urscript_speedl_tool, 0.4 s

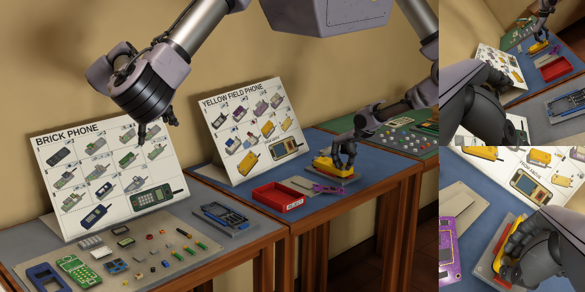R 384 708 1621, 0 100 -1, -65 1 76, 19, tips 15 30 124, 22 64 125, 5 64 125, -11 40 66, -27 37 59. L -176 474 1341, 14 99 11, -64 17 -75, 96, tips 15 12 123, 26 -105 124, 5 -106 125, -16 -106 122, -40 -102 103. Base. Camera 767, -1 36 93, 100 3 0

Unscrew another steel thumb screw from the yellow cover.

speedl(in_tool([0.001, 0.001, -0.001, 0.00, 0.01, 1.17]), a=5) # right
rq_move(206) # right
set_thumb([0.000, 0.000, 0.000]) # right
set_index([0.000, 0.000, 0.000]) # right
set_middle([0.000, 0.000, 0.000]) # right
set_ring([0.000, 0.000, 0.000]) # right
set_little([0.000, 0.000, 0.000]) # right
speedl(in_tool([0.000, 0.000, 0.000, 0.00, 0.00, 0.00]), a=5) # left
rq_move(0) # left
set_thumb([0.000, 0.000, 0.000]) # left
set_index([0.000, 0.000, 0.000]) # left
set_middle([0.000, 0.000, 0.000]) # left
set_ring([0.000, 0.000, 0.000]) # left
set_little([0.000, 0.000, 0.000]) # left
set_base([0.000, 0.000, 0.000])
